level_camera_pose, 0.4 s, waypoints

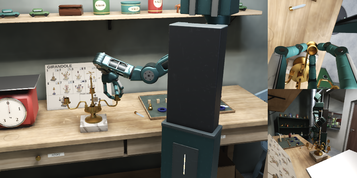R -103 581 1513, 28 96 2, -6 4 -100, 28, tips 0 -23 152, 20 11 152, -18 10 151. Base. Camera 761, 0 34 94, 100 1 0
R474645628528596502494504400028t500500500i500500500m500500500 B500500500

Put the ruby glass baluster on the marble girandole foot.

R474644628528596502494504400037t500496500i504503500m496503501
